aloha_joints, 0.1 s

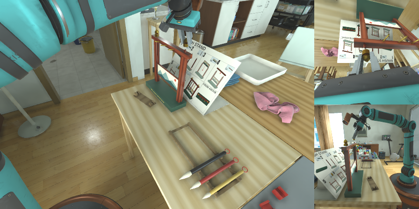R joints -1 5 80 0 66 0, 814 16 355, 47 1 -88, -2 100 0, 20. Camera 250 -283 571, 58 47 -67, 62 -78 -1
[-0.022, 0.095, 1.399, -0.001, 1.150, 0.002, 0.19]

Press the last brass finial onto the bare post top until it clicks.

[-0.021, 0.093, 1.413, -0.001, 1.138, 0.002, 0.00]
